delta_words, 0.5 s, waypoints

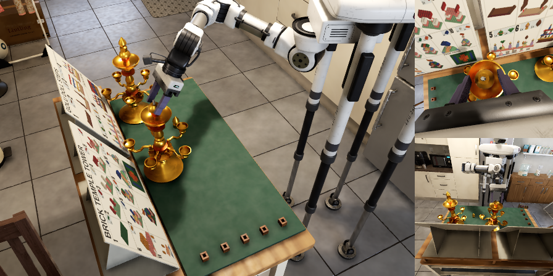R -175 738 887, -49 84 -24, -43 0 90, 58. Base. Camera 1058, -1 71 71, 100 1 0

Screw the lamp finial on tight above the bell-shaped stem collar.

R right 25 up 10 away 52 tipaway 3 ccw 10 tipright 4 close 11 B500500500
